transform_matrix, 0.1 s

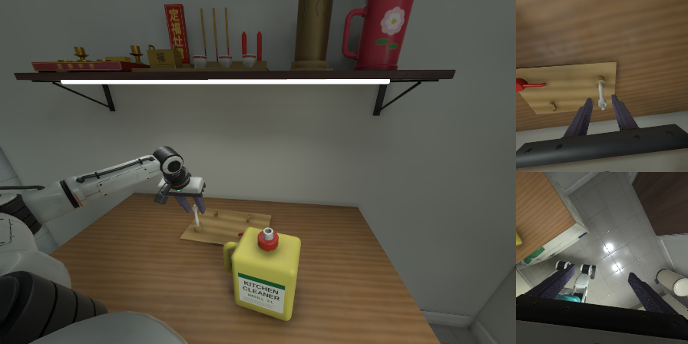R 386 -269 1152, 0 0 -100, 0 -100 0, 128. L 369 657 909, 31 28 -91, -66 75 0, 46. Base. Head 47 25. Camera 133 67 1331, 62 66 -42, 73 -69 0
right matrix: 1.000 -0.001 0.001 0.386 -0.001 -1.000 0.000 -0.269 0.001 0.000 -1.000 1.152; gripper: 0.128
left matrix: -0.685 -0.658 0.313 0.369 -0.597 0.753 0.277 0.657 -0.418 0.003 -0.909 0.909; gripper: 0.046
base: 0.000 0.000 0.000
head: 0.816 0.429

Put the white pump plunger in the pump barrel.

left matrix: -0.682 -0.658 0.318 0.369 -0.595 0.753 0.282 0.657 -0.425 0.003 -0.905 0.910; gripper: 0.006
